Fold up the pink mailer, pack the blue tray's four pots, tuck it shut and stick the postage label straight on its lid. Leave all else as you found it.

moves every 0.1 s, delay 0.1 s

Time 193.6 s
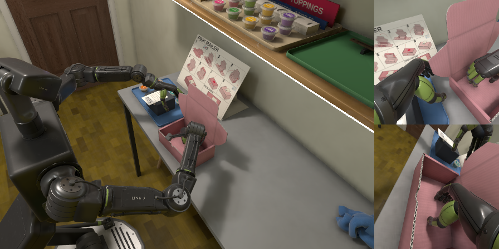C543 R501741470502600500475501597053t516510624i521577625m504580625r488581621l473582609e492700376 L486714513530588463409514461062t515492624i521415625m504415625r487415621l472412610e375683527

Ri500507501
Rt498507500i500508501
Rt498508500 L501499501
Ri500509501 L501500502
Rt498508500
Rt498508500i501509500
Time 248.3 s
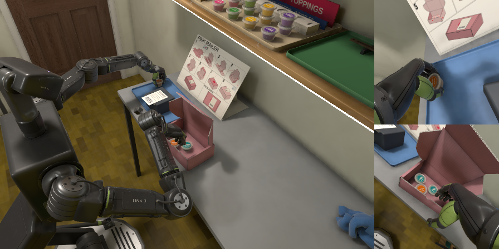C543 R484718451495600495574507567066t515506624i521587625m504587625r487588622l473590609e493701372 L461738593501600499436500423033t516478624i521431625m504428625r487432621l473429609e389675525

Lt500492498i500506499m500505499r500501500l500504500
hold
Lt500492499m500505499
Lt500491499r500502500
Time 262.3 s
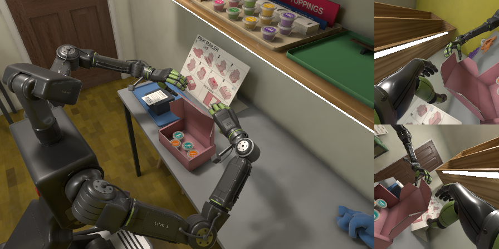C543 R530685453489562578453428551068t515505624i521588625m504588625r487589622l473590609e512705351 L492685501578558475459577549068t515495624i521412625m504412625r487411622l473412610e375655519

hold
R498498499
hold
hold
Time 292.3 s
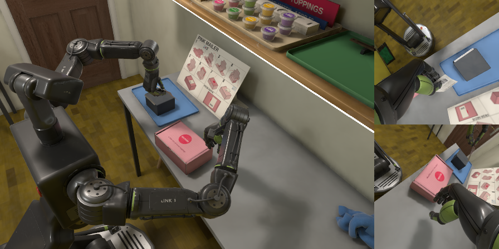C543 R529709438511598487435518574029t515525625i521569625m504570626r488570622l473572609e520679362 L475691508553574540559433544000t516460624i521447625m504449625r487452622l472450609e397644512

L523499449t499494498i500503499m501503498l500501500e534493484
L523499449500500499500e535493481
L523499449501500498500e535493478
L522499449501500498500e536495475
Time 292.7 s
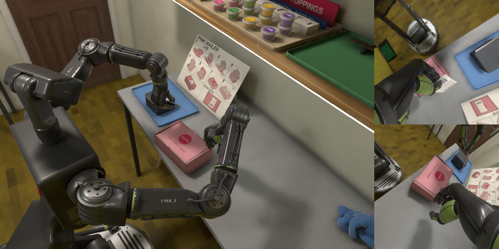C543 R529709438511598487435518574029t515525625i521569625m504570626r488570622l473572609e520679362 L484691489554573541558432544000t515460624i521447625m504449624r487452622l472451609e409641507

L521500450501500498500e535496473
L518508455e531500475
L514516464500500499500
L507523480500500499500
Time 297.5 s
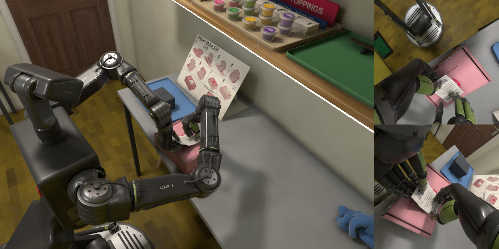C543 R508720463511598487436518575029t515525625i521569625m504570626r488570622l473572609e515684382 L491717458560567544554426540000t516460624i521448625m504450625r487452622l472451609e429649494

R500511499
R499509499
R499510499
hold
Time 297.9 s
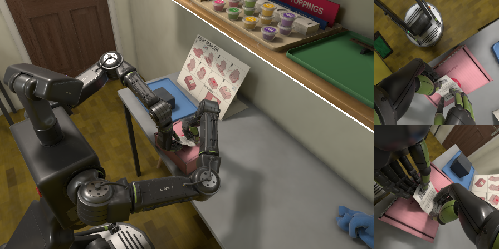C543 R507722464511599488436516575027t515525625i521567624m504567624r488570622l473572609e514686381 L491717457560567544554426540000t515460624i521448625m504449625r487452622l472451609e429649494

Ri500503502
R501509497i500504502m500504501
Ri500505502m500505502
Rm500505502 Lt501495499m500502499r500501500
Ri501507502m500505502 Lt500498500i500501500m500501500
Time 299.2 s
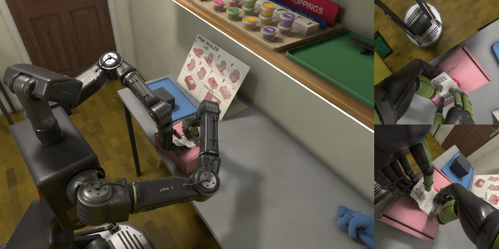C543 R508722464510599489436515575028t515525625i521567625m504569625r488570622l473572609e514686381 L491717458560567545554426540021t515470624i521435625m504433625r488439621l472436609e429649494

L498498499t500502500i499498500m500501500r499495500l500496500
Ri500510502 L495497497t500502500r500497500
Ri500511502m500506502 L491496494i499498500
L487496491i500498500m500501501
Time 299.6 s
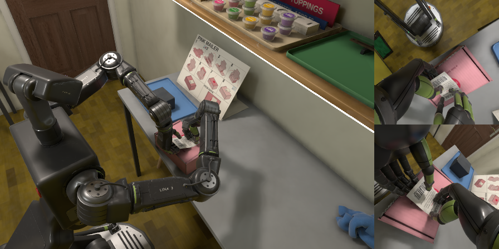C543 R508722463510599489435515575028t515525625i521567625m504569625r488570622l473572609e514686381 L490717457560566545553425539023t515472624i521434626m505433625r487433622l472431609e428649495

L485494489t500504500i500495499m499498500r500497500l500497500
L483491487498500502500
L481488486497500504500i500497500m500498500
Rm499503502 L482487488496500506500i500500501
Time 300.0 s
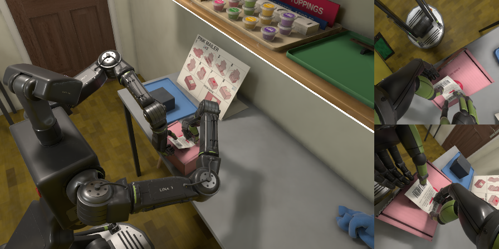C543 R507722463510599489435515575031t515525625i521570626m504572626r488570622l473572609e514686381 L485715453559568544554426540029t515475624i521430625m504431625r488431622l472429609e428647495

R502509498m500502502 L481486489495499507500t500507500i500494500m500493500r500493500l500493500e495492502
R501499496m500502501 L480488502493493506500t500519500i500483500m500485500r500484500l500482500e487494510
R499488493i499507501m500501501 L481491517491487505500t500524500i500477500m500478500r500477500l500480499
R487487487m500499500 L481492524490483505500m500483500l501488498
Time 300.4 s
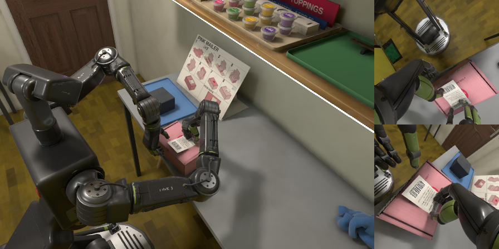C543 R508721462511599488435516575035t515525625i521576627m504573627r488570622l473572609e515685380 L475709451549577540558436551054t515488624i521418626m504420625r488419622l472414610e422645499

R475492481i500494499m500497499 L479492524490483505500m500490500l501494498
R471499477i501492499m500497499 L479492523491484505500t500502500
R475501479m500497499 L480493523491484505500r500499500
R485506488i500497499 L481493524491483505500e470504516
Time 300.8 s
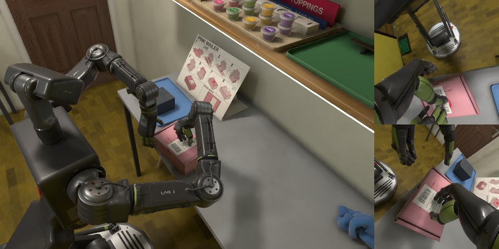C543 R498719454512598487436517575031t515525625i521571626m504570626r488570622l473572609e517687372 L466706462533586538546450573080t515501624i521406626m504406625r488406622l473406607e409648509

R495510496e500503496 L482493524491483505500e470503514
R499513499 L482493524491483505500e470505513
R499512500 L481493524491484506500e470507512
R499508499m500501500 L480493524490484506500e468508511
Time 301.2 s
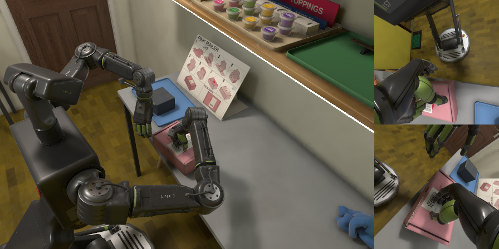C543 R496723452512599487436517575029t515524625i521568625m504569625r488570622l473572609e517688371 L459704471519592533531462587080t515501624i521406626m504406625r488405622l473406607e398649513

Ri500503501 L481493524490483505500e468507509
Rm500504501 L481493525491483505500
Ri501505502 L483494523492485505500
Ri501506502m500504502 L489496513495491503500
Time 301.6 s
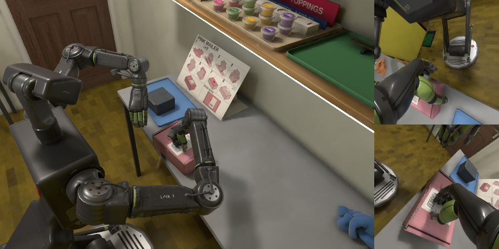C543 R495723453511599488436516575027t515525625i521566624m504567624r488570622l473572609e517689371 L449701481505598521509478597080t515500624i521406626m504406625r487405622l473406607e384653517

Rm500505502
Ri501508502 L501499499
R501507497m500505502 L501499499
Ri500508502m500505502
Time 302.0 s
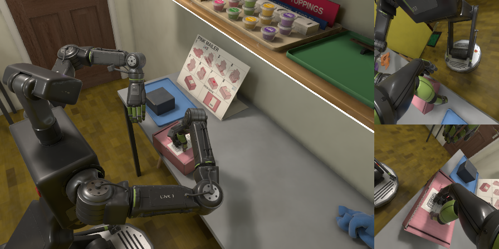C543 R495723453511599488436516575027t515525625i521566625m504568625r488570622l473572609e517689371 L446701485501599517502483599080t515501624i521406626m504406625r487405622l473406607e380654518

Ri500509502m500505502
L500499499
Ri500510502m500505502 L501499498
hold
Ri501511502m500505502
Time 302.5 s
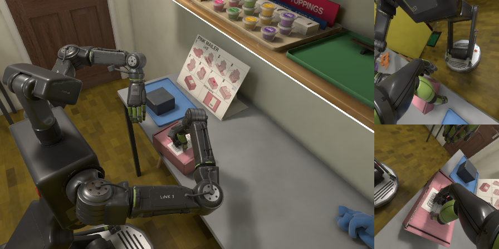C543 R495723453511599488436516575028t515525625i521567625m504569625r488570622l473572609e517689371 L446701484501598517502483598080t515501624i521406626m504406625r487405622l473406607e380654518

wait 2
R501489496i500512503m499506503
R503472493t500494500i500518502m499511502r500505500l500505500
R508465483t500482500i500518498m500517499r500512500l500517500
R513470471t500476500i500516498m500516499r500520500l500522498
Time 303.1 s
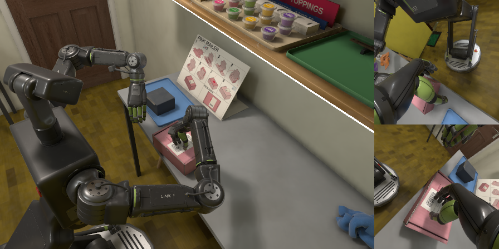C543 R496717452511599487436517575039t515523625i521580627m504576627r487571622l473573609e517686371 L447701485500599517502483598080t515501624i521406626m504406625r488405622l473406607e380654518

R518477465i500510499m500514499l500515497 L499499498
R520481463i500503500m500507499r500512499l500507498
R520482463
R519482463
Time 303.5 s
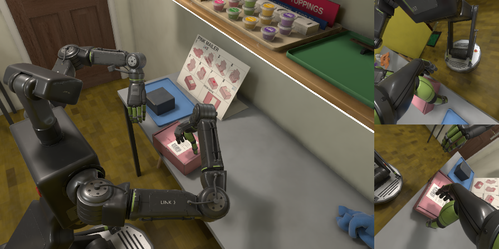C543 R505706436512599487436517575079t515500625i521595626m504594626r487593622l473594607e520681356 L447701484501599517502483598080t515501624i521406626m504406625r487405622l473406607e380654518

R519482463e501488470
R518484466
R511490479
hold
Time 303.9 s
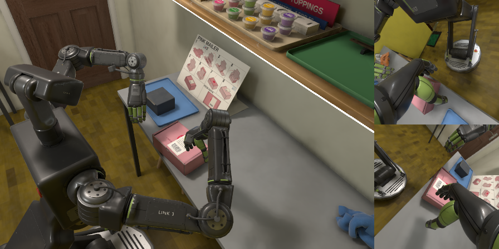C543 R513699421511599487436517575080t515499625i521594626m504594625r487594621l473594607e520677344 L447701484501599517502483598080t515501624i521406626m504406625r487405622l473406607e380654518

R499499500
hold
hold
hold
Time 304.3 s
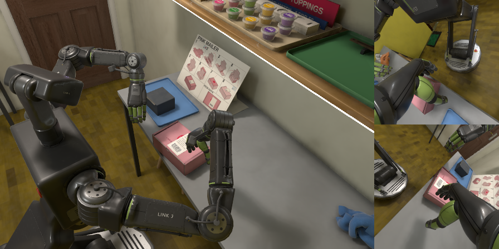C543 R513699421511599487436517575080t515499625i521594626m504594625r487594621l473594607e520677344 L447701485501599517502483598080t515501624i521406626m504406625r488405622l473406607e380654518

hold
hold
hold
hold
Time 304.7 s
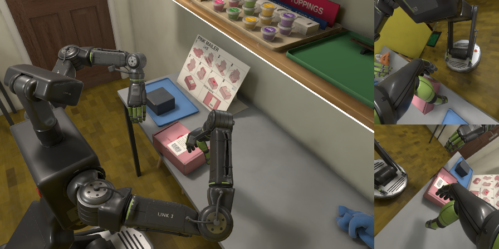C543 R513699420511599487436517575080t515499625i521594626m504594625r487594621l473594607e520677344 L447701484501598517502483598080t515501624i521406626m504406625r488405622l473406607e380654518

hold
hold
hold
hold
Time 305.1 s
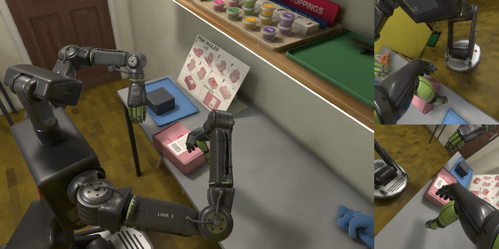C543 R513699421511598487436517575080t515499625i521594626m504594625r487594621l473594607e520677344 L447701484501599517502483598080t515501624i521406626m504406625r488405622l473406607e380654518

done
